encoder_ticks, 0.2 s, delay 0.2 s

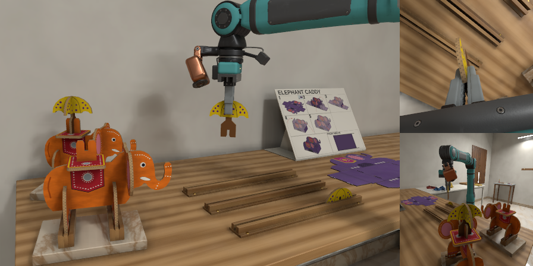R joints -16 1 92 0 86 -23, 650 171 240, 0 0 -100, -64 77 0, 5. Camera 19 754 348, 77 -60 -20, -61 -79 2
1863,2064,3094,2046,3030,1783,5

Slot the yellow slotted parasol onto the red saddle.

1743,2109,3007,2044,3074,2132,0
